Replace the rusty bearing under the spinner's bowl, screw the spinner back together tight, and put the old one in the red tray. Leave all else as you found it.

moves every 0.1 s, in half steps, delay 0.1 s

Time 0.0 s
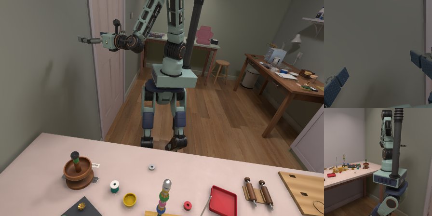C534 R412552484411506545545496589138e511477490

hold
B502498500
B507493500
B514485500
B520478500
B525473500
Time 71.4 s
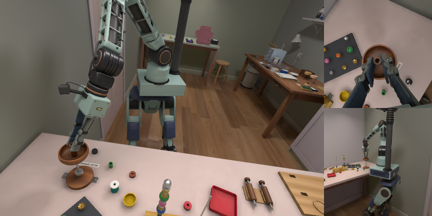C534 R442604347465588467432500573018e462492442

hold
R500508500
R500518500
R500534500
R500548502
R500558502
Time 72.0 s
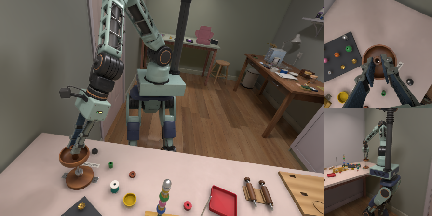C534 R442610347465588467432500573018e461495439

R500560500
R500552500
R500542500e489522482
R500528502e489516488
R499516502
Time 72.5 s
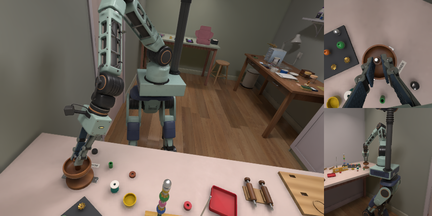C534 R442623347465588467432500573018e459501433

R500508500
hold
hold
R500500500500500500519
hold
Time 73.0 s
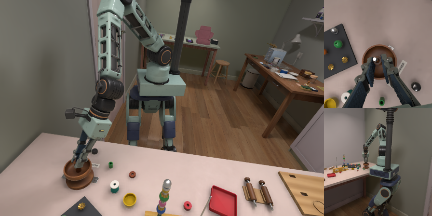C534 R442625347465588467432500573018e458501432

hold
hold
hold
hold
R505498505
R515498509
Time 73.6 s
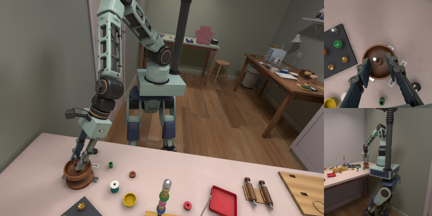C534 R442625347465588467432500573037e459501432

R529496516502500500500
R543496522502500500517
R558498533501500498500
R567502539503500497500e524482506
R570514540503502497500e520490497
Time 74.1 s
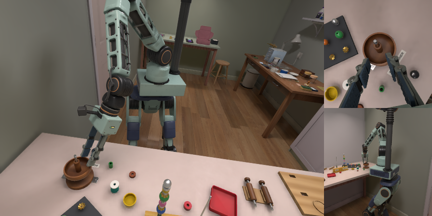C534 R453624354466588468432500573050e464496433

R567528539503502497500e517500487
R550538529503500497500
R529540518503500497500
R515534509
R505522503
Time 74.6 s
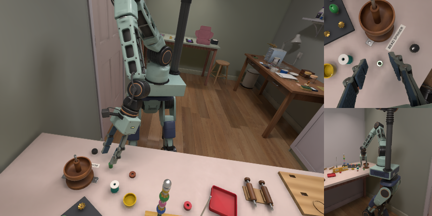C534 R467632362468590470432500573054e467499429

R500510500
hold
hold
R500500500
R500502500500500500480
R500508500
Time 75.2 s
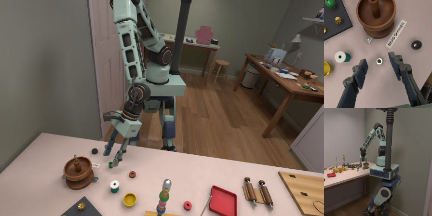C534 R467634362468590470432500573054e466500428

R500516500
R500530500
R500538500
R500532500
R498520500
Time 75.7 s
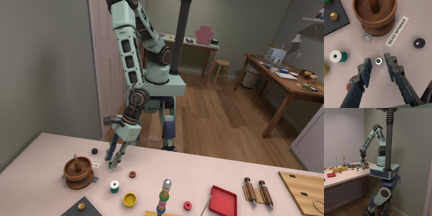C534 R467641361468590471432500573034e465505423

R500510500
hold
hold
R500498500500500500479
hold
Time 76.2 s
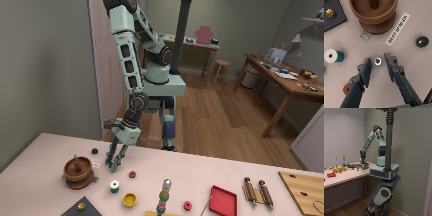C534 R467643361468590470432500573033e464506422

R500500500
hold
hold
hold
R500500502500500500495
hold
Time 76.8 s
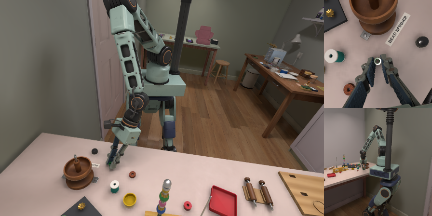C534 R467643362468590470432500573016e464506422

hold
hold
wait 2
R498492499
R495482497e497490511
R488468493
